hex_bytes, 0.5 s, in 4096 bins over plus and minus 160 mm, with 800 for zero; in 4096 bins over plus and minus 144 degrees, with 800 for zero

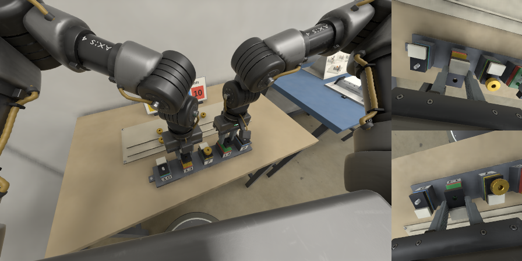R 117 409 295, 0 100 0, -92 0 -38, 34. L -39 408 231, 0 100 0, 92 0 38, 34. Base. Head -10 50. Camera 1363, 0 77 64, 100 0 0

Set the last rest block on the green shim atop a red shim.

7FE7FA8908008007FDFFF7FE80089C8027FD7FCC83800800800800800
